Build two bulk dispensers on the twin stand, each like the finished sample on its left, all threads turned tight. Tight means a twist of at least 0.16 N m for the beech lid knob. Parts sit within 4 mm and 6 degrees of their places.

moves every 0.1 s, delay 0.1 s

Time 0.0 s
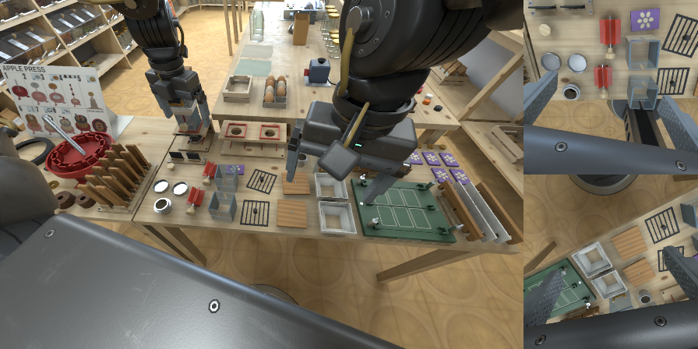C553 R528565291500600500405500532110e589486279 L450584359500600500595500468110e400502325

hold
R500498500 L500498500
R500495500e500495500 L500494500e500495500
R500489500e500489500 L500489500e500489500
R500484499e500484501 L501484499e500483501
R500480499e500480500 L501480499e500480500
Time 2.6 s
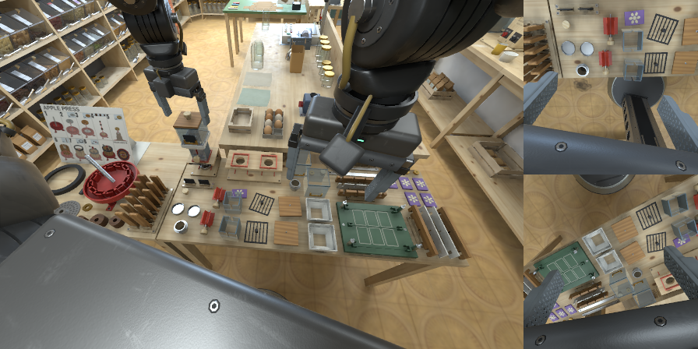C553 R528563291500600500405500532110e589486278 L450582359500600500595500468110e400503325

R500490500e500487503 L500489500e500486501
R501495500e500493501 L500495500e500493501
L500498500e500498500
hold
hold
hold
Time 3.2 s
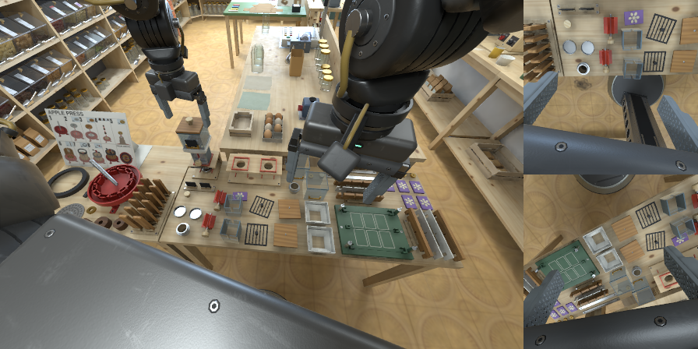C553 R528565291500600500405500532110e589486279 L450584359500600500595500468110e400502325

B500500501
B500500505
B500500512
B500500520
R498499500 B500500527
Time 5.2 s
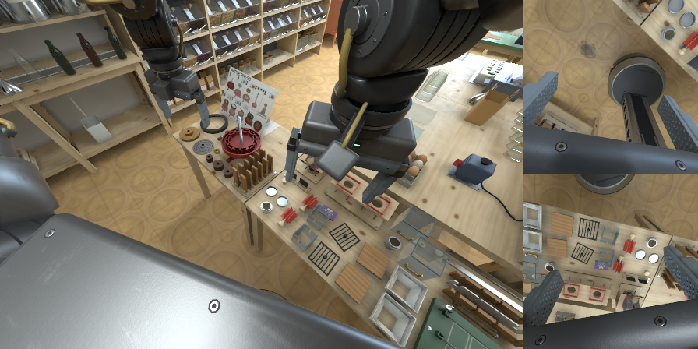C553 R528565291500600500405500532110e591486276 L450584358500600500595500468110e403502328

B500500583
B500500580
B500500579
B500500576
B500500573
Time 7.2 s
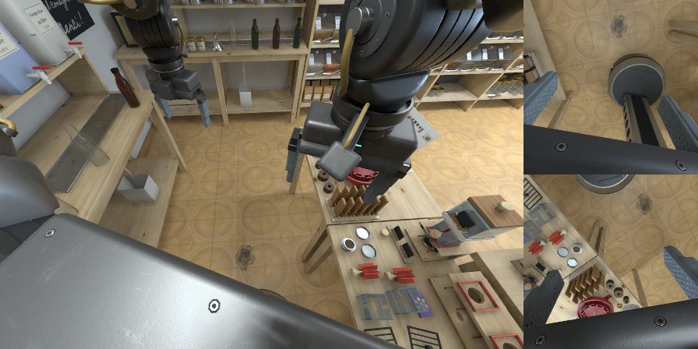C553 R528565292500600501405500532110e589486279 L450583359500600501595500468110e400502326

B558500500
B558500500
B553500501
B544500501
B533500501
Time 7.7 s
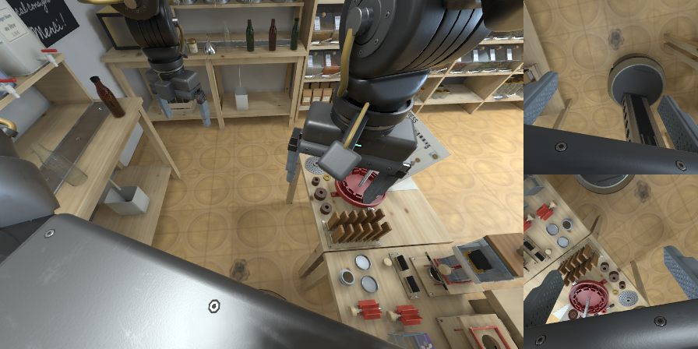C554 R528565291500600499405500532110e588486275 L450584358500600499595500468110e398502321

B518500500
B506500497
B500500487
B499500474
L502499498 B499500460
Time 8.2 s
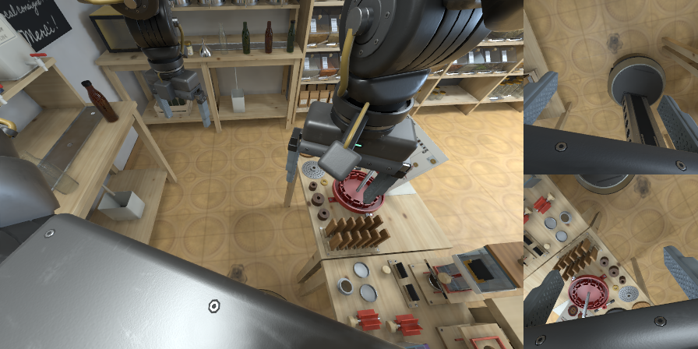C553 R528565291500600500405500532110e590486280 L450584359500600500595500468110e399502324

L505500502 B500500448
L505501503 B500500439
B500500432
R501500499 B500500427
L500498497 B500500425
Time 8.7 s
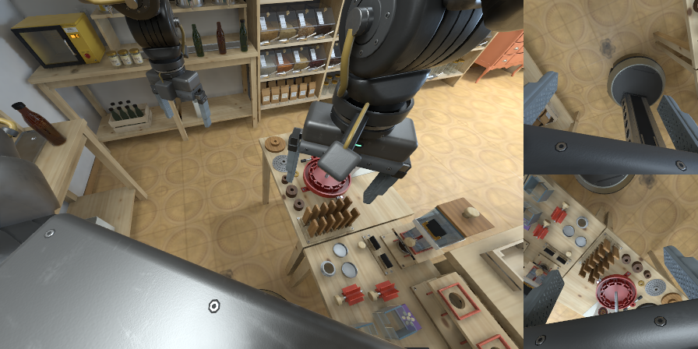C553 R528565291500600500405500532110e587486280 L450584358500600500595500468110e397502322

R500499497 B500500424
B500500428
B500500433
B500500442
B500500451
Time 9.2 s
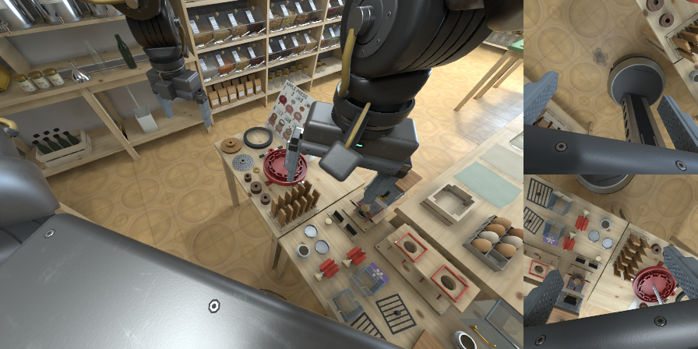C553 R528565291500600500405500532110e588486281 L450584359500600500595500468110e397502323

B500500463
L498500498 B500500476
L497500499 B500500489
R498500500 L497500500
hold
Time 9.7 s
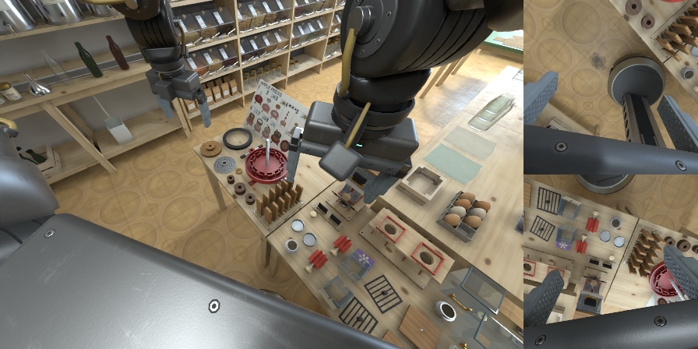C553 R528565291500600500405500532110e589486279 L450584359500600500595500468110e399502325

hold
R500500500
hold
hold
hold
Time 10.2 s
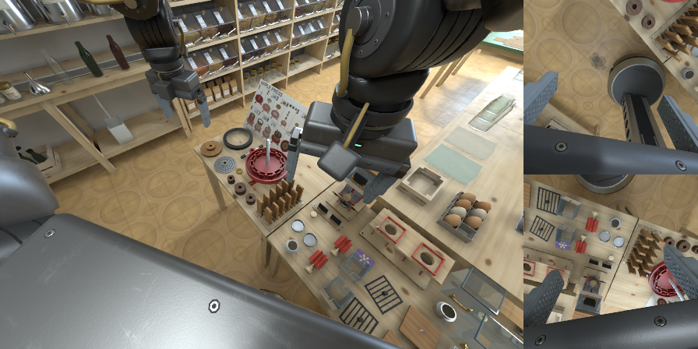C553 R528565291500600500405500532110e589486279 L450584359500600500595500468110e399502325

hold
hold
R500500501500501500500
R502501502500504501500
R504503504500508501500
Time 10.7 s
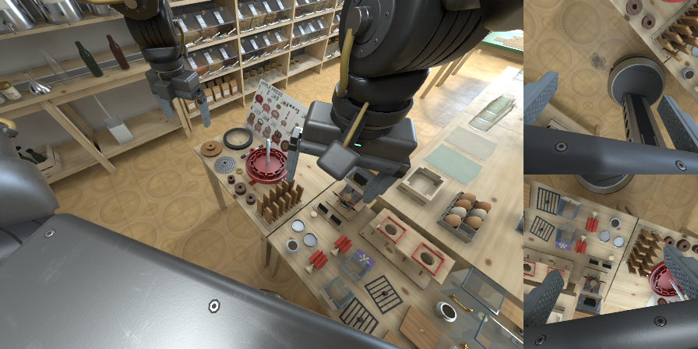C553 R528565292500600500406500533110e590486279 L450584359500600500595500468110e400502325

R505506507500513502500
R506508510500517502500
R508510513500522503500e511508503
R510511515500526503500
R513514517500530503500
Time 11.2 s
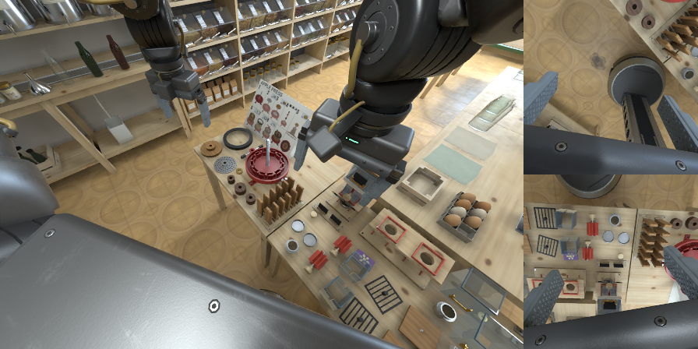C553 R531569297496600500421496561110e594490281 L450584359500600500595500468110e400502325

R516517518499534504500e518517505
R518520519498537504500e520518504
R520522519498540504500e521520504
R522525518498543504500e522522504
R525528518497545503500e523523503
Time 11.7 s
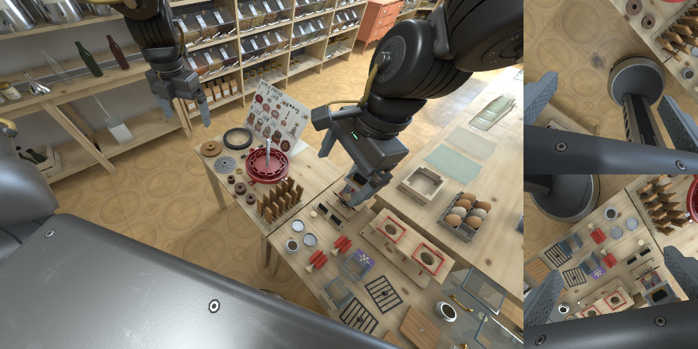C553 R540580307490599502477496597110e603499283 L450584359500600500595500468110e399502325

R527531516496547503500e522524502
R529533514496548503500e523526501
R531536512496549502500e523527500
R532538509495549502500e522527498
R533539506495549501500e522527497
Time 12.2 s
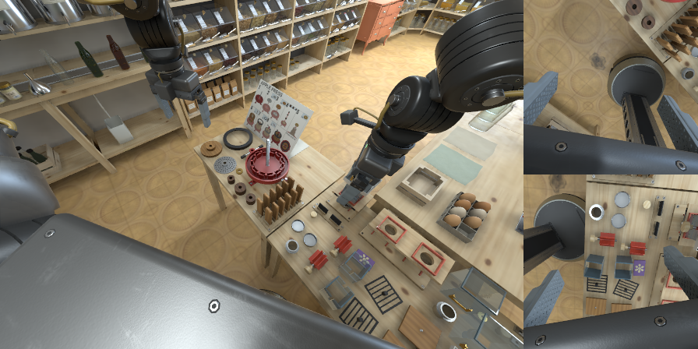C553 R555598315488599504561504579110e616512285 L450584359500600500595500468110e400502325

R534538503495548500500e521527496
R534538499495547500500e520526494
R533538496495545500500e518525493
R532537493496543499500e516525493
R530536491496541498500e515523493
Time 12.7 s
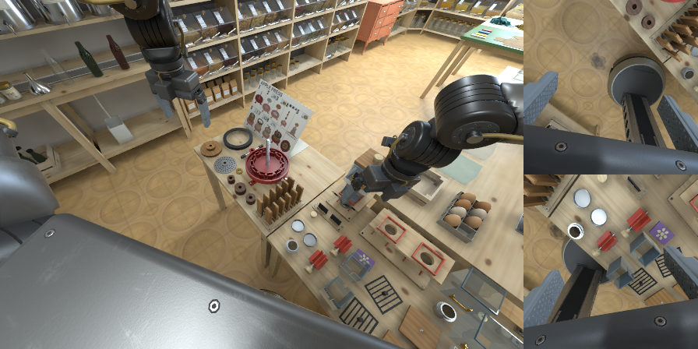C553 R574619315491600504600509503110e627527282 L450584359500600500595500468110e400502325

R528533489496537498500e514520492
R526530488497534498500e512518492
R523527488498530497500e512517492
R520523488498526497500e508515494
R517520488498522498500e507512494
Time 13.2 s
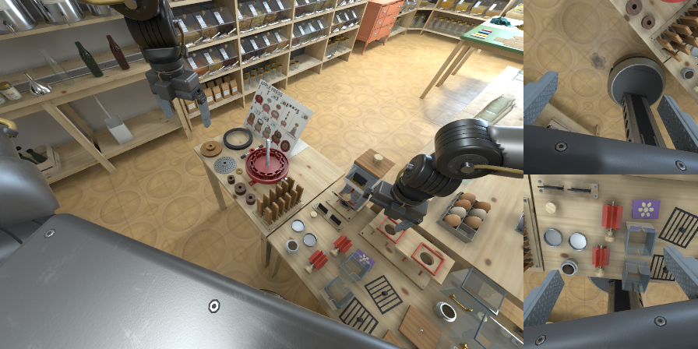C553 R588636309497600502581504442110e634538278 L450584359500600500595500468110e399502325

R514515491499517498500
R511511493499513498500
R506507495499508499500
R503503497499504500500
R501501499
